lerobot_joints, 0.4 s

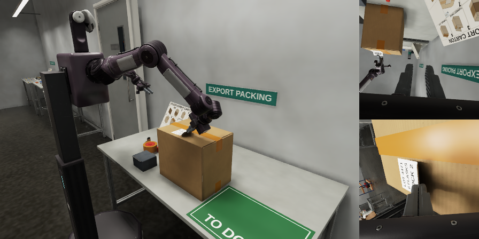R joints -44 117 -29 72 41 78 -23, 363 -503 331, 0 75 -66, 0 -66 -75, 0. L joints 84 51 -100 58 -43 65 37, 617 238 391, 10 -90 -42, 99 11 0, 20. Torso joints 895. Base. Camera -322 -1241 725, 61 73 -32, 76 -65 -3
{"right_j1.pos": -44.0, "right_j2.pos": 116.5, "right_j3.pos": -28.6, "right_j4.pos": 72.0, "right_j5.pos": 41.5, "right_j6.pos": 77.9, "right_j7.pos": -23.5, "right_grip.pos": 0, "left_j1.pos": 84.4, "left_j2.pos": 50.7, "left_j3.pos": -100.0, "left_j4.pos": 58.4, "left_j5.pos": -42.6, "left_j6.pos": 65.2, "left_j7.pos": 37.0, "left_grip.pos": 18, "t1.pos": 894.6, "forward.pos": 0.0, "left.pos": 0.0, "turn_left.pos": 0.0}

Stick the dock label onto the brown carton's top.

{"right_j1.pos": -44.2, "right_j2.pos": 116.5, "right_j3.pos": -28.6, "right_j4.pos": 71.8, "right_j5.pos": 41.4, "right_j6.pos": 77.7, "right_j7.pos": -23.6, "right_grip.pos": 14, "left_j1.pos": 84.4, "left_j2.pos": 50.8, "left_j3.pos": -100.0, "left_j4.pos": 58.5, "left_j5.pos": -42.6, "left_j6.pos": 65.2, "left_j7.pos": 36.9, "left_grip.pos": 18, "t1.pos": 894.6, "forward.pos": 0.0, "left.pos": 0.1, "turn_left.pos": 0.0}
